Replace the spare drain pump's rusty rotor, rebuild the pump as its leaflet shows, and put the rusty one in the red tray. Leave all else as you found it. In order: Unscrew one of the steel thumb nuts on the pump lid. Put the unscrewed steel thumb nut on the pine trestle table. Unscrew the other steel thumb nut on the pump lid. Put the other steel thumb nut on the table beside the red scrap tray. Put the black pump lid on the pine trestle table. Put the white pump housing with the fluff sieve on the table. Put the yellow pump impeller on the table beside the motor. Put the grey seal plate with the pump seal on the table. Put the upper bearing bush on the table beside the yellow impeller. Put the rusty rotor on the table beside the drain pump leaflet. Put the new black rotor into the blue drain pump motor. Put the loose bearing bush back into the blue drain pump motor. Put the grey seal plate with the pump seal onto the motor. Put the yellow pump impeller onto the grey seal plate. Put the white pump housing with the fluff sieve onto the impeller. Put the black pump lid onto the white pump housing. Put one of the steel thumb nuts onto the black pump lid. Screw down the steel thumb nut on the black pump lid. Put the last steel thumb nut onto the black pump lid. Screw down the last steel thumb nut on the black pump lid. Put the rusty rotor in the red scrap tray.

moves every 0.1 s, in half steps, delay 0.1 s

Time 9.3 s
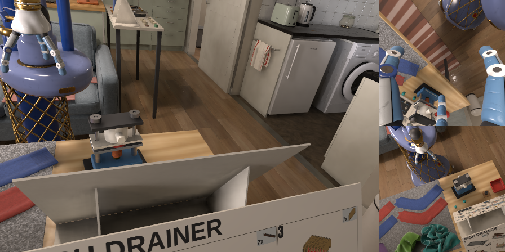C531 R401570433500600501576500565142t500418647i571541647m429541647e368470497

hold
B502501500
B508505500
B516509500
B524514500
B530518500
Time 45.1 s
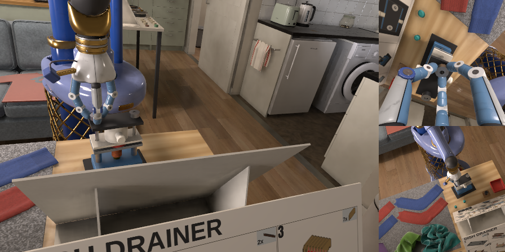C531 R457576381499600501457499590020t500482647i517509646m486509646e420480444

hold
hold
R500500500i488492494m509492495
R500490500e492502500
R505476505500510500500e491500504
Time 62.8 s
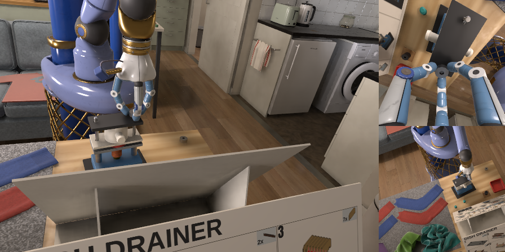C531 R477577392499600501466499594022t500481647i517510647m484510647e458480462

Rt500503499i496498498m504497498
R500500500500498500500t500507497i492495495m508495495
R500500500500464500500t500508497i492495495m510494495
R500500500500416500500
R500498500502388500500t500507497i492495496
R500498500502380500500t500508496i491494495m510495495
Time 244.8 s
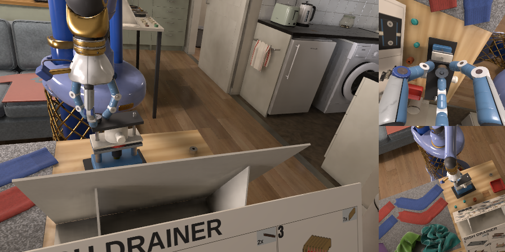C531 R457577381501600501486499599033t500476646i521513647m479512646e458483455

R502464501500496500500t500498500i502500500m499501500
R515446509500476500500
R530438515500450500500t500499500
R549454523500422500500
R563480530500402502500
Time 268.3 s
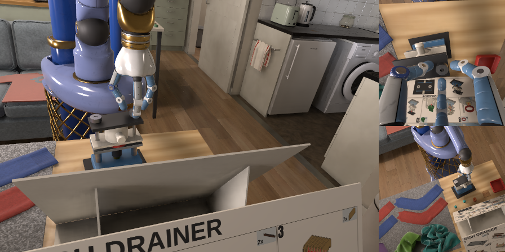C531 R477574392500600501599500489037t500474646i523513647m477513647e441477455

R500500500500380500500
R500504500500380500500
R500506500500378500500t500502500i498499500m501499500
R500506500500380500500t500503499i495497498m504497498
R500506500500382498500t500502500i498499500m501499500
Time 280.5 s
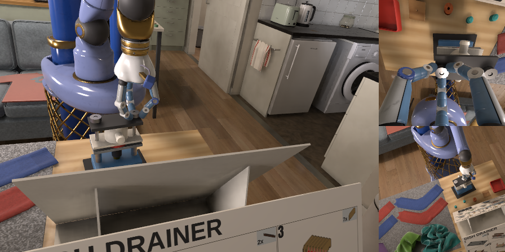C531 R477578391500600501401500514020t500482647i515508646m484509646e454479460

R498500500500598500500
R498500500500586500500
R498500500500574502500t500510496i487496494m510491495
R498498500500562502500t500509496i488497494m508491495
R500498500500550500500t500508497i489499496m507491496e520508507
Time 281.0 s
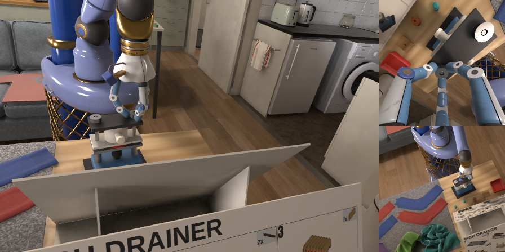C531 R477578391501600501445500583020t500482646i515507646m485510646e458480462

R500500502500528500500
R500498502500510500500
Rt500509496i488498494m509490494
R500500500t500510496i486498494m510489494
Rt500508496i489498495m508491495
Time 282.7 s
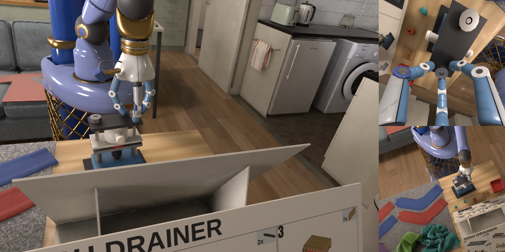C531 R477577391500600501466499594033t500476647i521512647m479512647e462482464

R500476500
R502462500500496500500t500497500i502501500m498501500
R502448491500474500500m497501500
R505444480500446500500
R511466469500418502500i501501500
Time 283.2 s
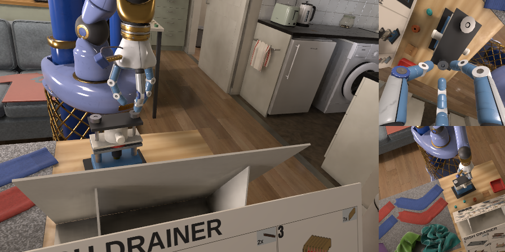C531 R478568390501600500454500589037t500473647i523513647m477513647e460480465

R513494460500398502500
R514516457502390500500
R514526457500388498500
R514534457500384498500
R514540457500386500500
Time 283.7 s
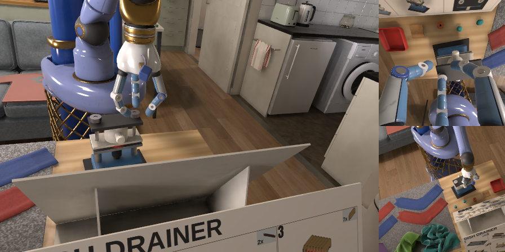C531 R482570378500600501400500503038t500473647i523514647m476513647e460485453

R514548455500388498500
R514554457500388498500
R514562457498386499500
R514572457498388499500
R513582460500396498500
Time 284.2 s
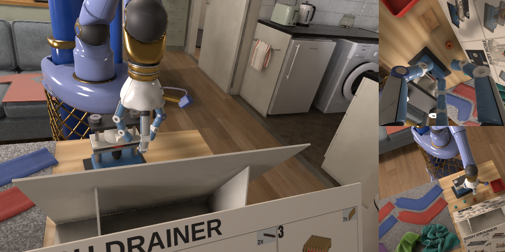C531 R485584368500600501439501421038t500473647i523514647m476513647e460492441

R510590467500408498500
R507576478500440498500
R503552489498472499500
R501526498498490499500
hold
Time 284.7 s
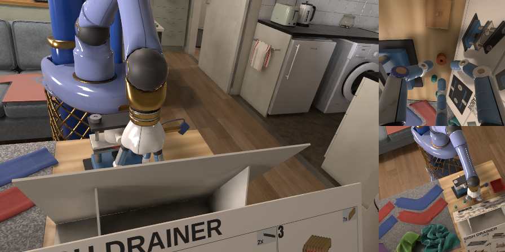C531 R488602362501600501493501400038t500473647i523514647m476513647e461504429

hold
hold
R500510500
R500524500
R500538502
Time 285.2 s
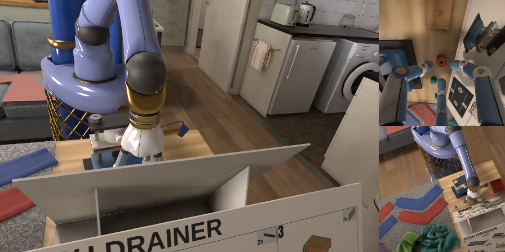C531 R487604362501600501493501400038t500473647i523514647m476513647e461504429

R500546502
R500538500
R500526498
R500512500
hold
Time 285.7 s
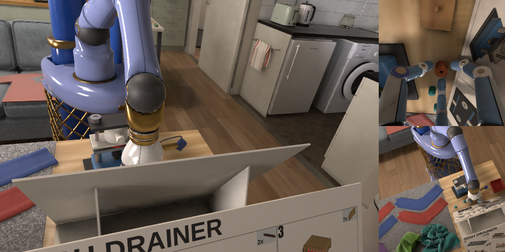C531 R488613362501600501493501400038t500473647i523514647m476513647e462508426

hold
Rt500503500i498499500m503498500
Rt500506500i496497500m505497500
hold
Rt500506500i496497500m505497500
Rt500506500i496498500m505497500
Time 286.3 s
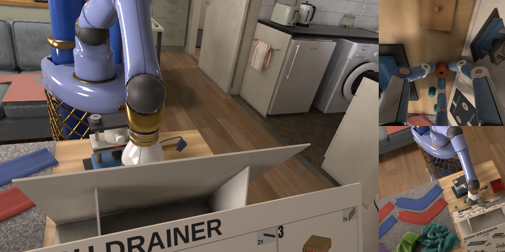C531 R488613362501600501493501400028t500479647i520511647m481511647e462508426

Rt500506500i495498500m505497500
Rt500506500i495498500m505497500
Rt500502499i498499499m503498499
Rt500505497i494496497m507496496
Rt500508495i490494494m511494493
Rt500510495i489493494m512493493
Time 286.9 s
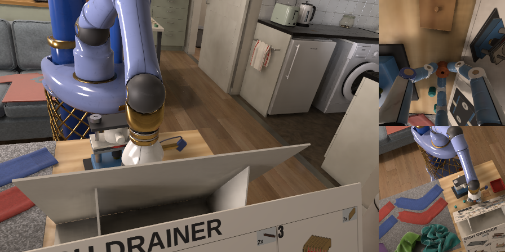C531 R488613362501600501493501400021t500483647i517510647m484509648e462508426

Rt500509496
Rt500507497i490495496m509495496
Rt500506498i492496497m507496497
hold
R500498500i492496496
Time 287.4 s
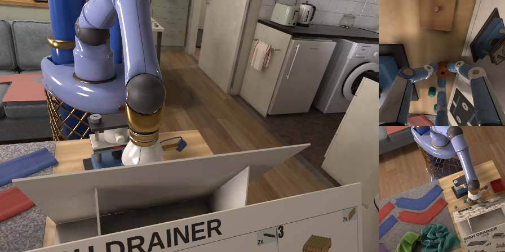C531 R488613362501600501493501400020t500483646i517510647m485509647e462508426

R503486503500502500500t500506497
R512472507500504500500
R539460523500510500500
R565456540500516500500
R585464553500520502500
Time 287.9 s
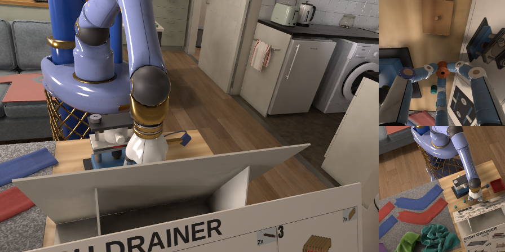C531 R493607365501600501487501401020t500483646i517510646m485509647e465504431

R594472557500524502500
R599480560500524500500t500507497i490494495m509495495
R599484560500524500500t500508497i489494495m510494495
R594492557500524500500t500509496i489493494m511494494
R587498553501522498500
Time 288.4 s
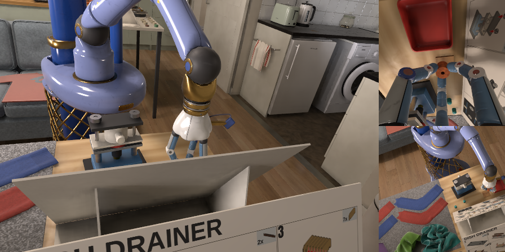C531 R518601381500600501466500406020t500483646i517509646m485509646e477505442

R563504538501516498500
R539506525500510500500m510494495
R517506510t500507497i490495496m508495496
R505502503t500506497i492496496m507496497
hold
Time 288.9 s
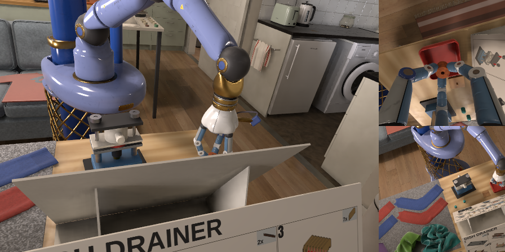C531 R530602389499600501456501410020t500483646i517509646m485509646e482508445

hold
R499508504500500498500
R498520509499500496500
R498534509
R499544504
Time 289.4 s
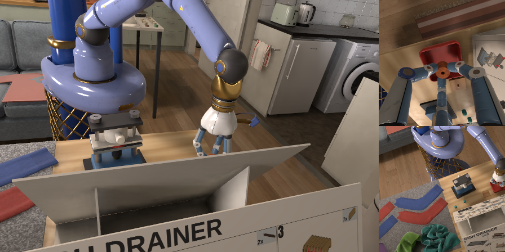C531 R530604389501600501456501410020t500483646i517510646m485509647e481508445

R500540502
R500526500
R500512500
hold
hold
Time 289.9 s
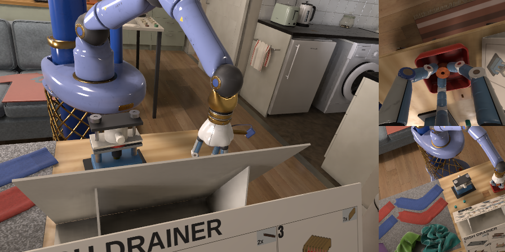C531 R530613390501600501456501410020t500483646i517510646m485509647e483511444

hold
Rt500503499i496498498m504498498
Rt500500499i499500500m501500500
Rt500499500i501500500m499500500
Rt500498500i501501500m498501500
Rt500498500i502501500m498501500
Rt500497500i502501500m498502500
Ri502501500m498501500
Rt500497500i501501500m498501500
Ri499500500m498501500
Ri499500500
R498498500
R498496500
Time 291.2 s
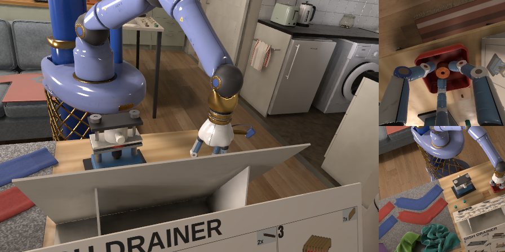C531 R530613390501600501456501410030t500477646i520511646m480511647e483511444

R500486500
R500474500
R500450502t500494500i505503500m495503500
R497422503t500488500i510506500m490505500
R490400509t500486500i512507500m488507500
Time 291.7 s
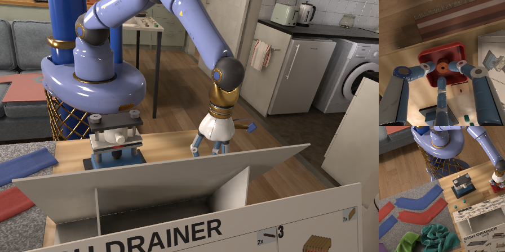C531 R530607390502600501456501410032t500476646i520512646m479512647e482508446

R480392519
R468394528500502502500
R458400537
R451410545i501501500
R448422548503500503500
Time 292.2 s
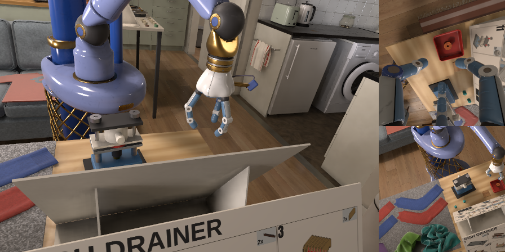C531 R524580396502600500456501410059t500462646i532519647m468519647e472492454

R452444540
R466470529
R481490517
hold
hold
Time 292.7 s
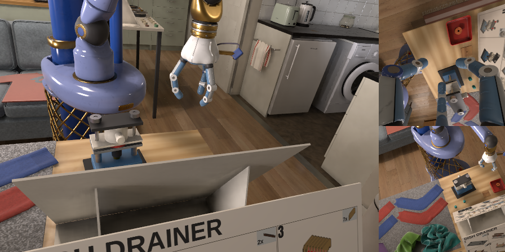C531 R513567405501600501456501410060t500462646i533519647m467519647e461481463

hold
hold
hold
hold
hold
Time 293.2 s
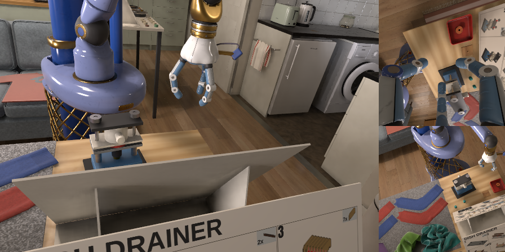C531 R513567405500600501456501410060t500462646i533519647m467519647e461482463

hold
hold
hold
hold
hold
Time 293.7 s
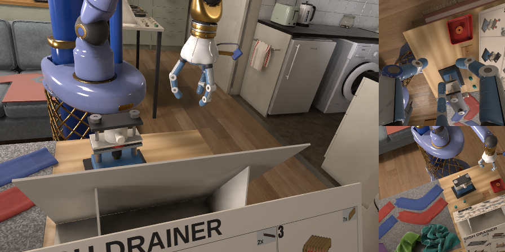C531 R513567405500600501456501410060t500462646i533519647m467519647e461482463

done
